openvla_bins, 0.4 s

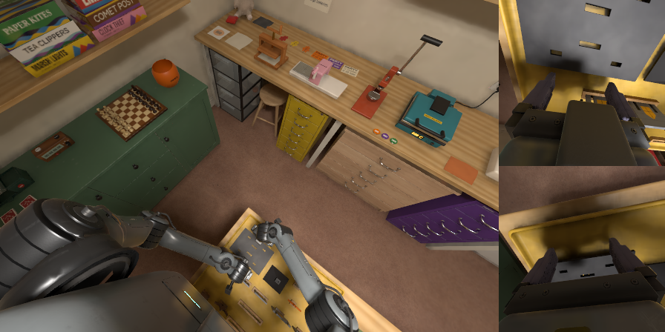R 66 361 946, 0 41 91, 78 57 -26, 94. L -42 483 890, 0 41 91, 78 57 -26, 93. Base. Head 39 66. Camera 1054, 0 -41 -91

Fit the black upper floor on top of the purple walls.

123 137 134 128 128 128 255 132 127 138 128 128 128 254 128 128 128 128 128
